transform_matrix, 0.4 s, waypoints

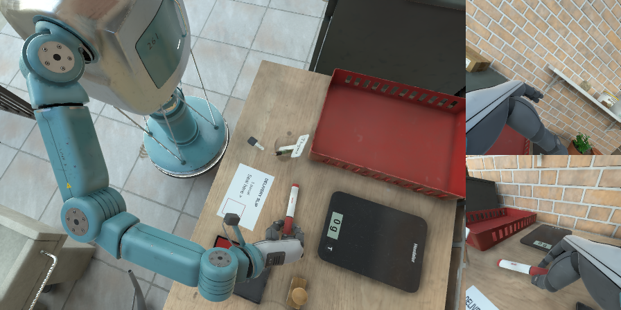R 611 -350 30, 1 60 -80, 99 7 7, 8, tips 15 30 125, 15 60 126, 6 45 63. L 474 14 412, 35 -93 -15, -94 -34 -5, 96, tips 15 12 123, 21 -106 124, 4 -106 125. Camera 557 -419 679, -19 28 -94, 93 35 -9
right matrix: -0.101 0.995 0.014 0.611 0.798 0.073 0.598 -0.350 0.594 0.072 -0.801 0.030; gripper: 0.008; thumb: 0.015 0.030 0.125; index: 0.015 0.060 0.126; middle: 0.006 0.045 0.063
left matrix: 0.005 -0.937 0.348 0.474 -0.155 -0.345 -0.926 0.014 0.988 -0.049 -0.147 0.412; gripper: 0.096; thumb: 0.015 0.012 0.123; index: 0.021 -0.106 0.124; middle: 0.004 -0.106 0.125

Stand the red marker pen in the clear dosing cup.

right matrix: -0.347 0.936 0.067 0.587 0.831 0.274 0.484 -0.345 0.434 0.223 -0.873 0.056; gripper: 0.000; thumb: 0.016 0.041 0.121; index: 0.018 0.050 0.122
left matrix: 0.005 -0.937 0.349 0.474 -0.155 -0.345 -0.926 0.014 0.988 -0.049 -0.147 0.412
